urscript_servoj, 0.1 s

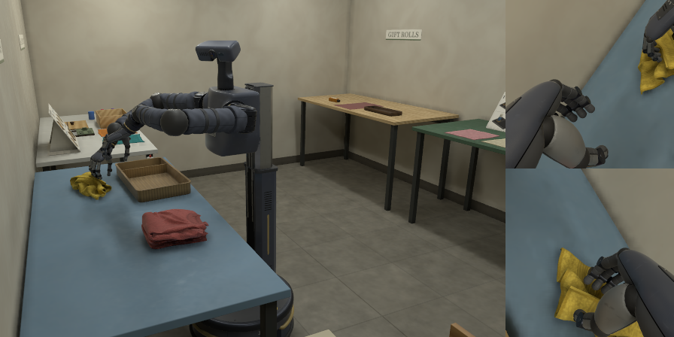R joints 85 63 -104 98 84 -35 2, 565 -286 85, 0 0 -100, 83 56 0, 37, tips 15 21 124, 21 73 125, 4 73 125, -12 74 121, -28 76 109. L joints 97 25 -94 110 58 -65 65, 527 -30 232, 8 -5 -100, -87 48 -10, 50, tips 15 -14 124, 21 -79 126, 4 -79 125, -13 -80 121, -28 -82 109. Torso joints 693. Base. Camera 747 1815 724, -39 -87 -30, -91 42 -1
servoj([1.4908, 1.1054, -1.8176, 1.7049, 1.4651, -0.6117, 0.0384]) # right
rq_move(156) # right
set_thumb([0.015, 0.021, 0.124]) # right
set_index([0.021, 0.073, 0.125]) # right
set_middle([0.004, 0.073, 0.125]) # right
set_ring([-0.012, 0.074, 0.121]) # right
set_little([-0.028, 0.076, 0.109]) # right
servoj([1.6951, 0.4433, -1.6397, 1.9145, 1.0120, -1.1297, 1.1328]) # left
rq_move(122) # left
set_thumb([0.015, -0.014, 0.124]) # left
set_index([0.021, -0.079, 0.126]) # left
set_middle([0.004, -0.079, 0.125]) # left
set_ring([-0.013, -0.080, 0.121]) # left
set_little([-0.028, -0.082, 0.109]) # left
set_torso([0.693])
set_base([0.000, 0.000, 0.0000])

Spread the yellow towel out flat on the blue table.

servoj([1.4858, 1.1042, -1.8180, 1.7028, 1.4621, -0.6070, 0.0388]) # right
set_little([-0.028, 0.075, 0.109]) # right
rq_move(121) # left
